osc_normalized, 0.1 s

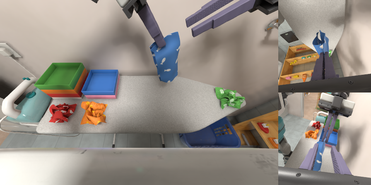R 449 -154 1237, -1 83 -55, 99 9 12, 40. L 449 -70 1192, -1 -60 -80, 100 -6 4, 3. Base. Head 0 55. Camera 142 0 1343, 57 0 -82, 0 -100 0

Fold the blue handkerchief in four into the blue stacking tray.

[-0.001, -0.028, -0.013, -0.013, -0.074, 0.049, 0.33, 0.002, -0.001, -0.008, 0.024, -0.017, -0.035, 1.00, 0.000, 0.000, 0.000, 0.000, 0.000]
